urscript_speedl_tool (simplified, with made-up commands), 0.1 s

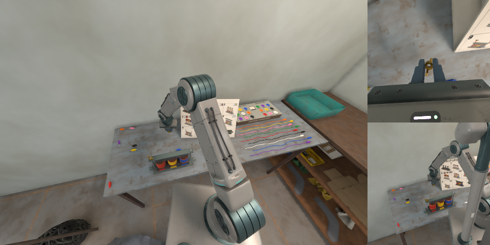R -102 702 544, 0 98 21, 100 0 -3, 16. Base. Head 6 49. Camera 810, 0 75 66, 100 0 0

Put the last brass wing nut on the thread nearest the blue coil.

speedl(in_tool([-0.138, 0.153, -0.117, -0.02, -0.01, 0.23]), a=5)
rq_move(232)
set_base([0.000, 0.000, 0.00])
set_head([0.00, 0.00])
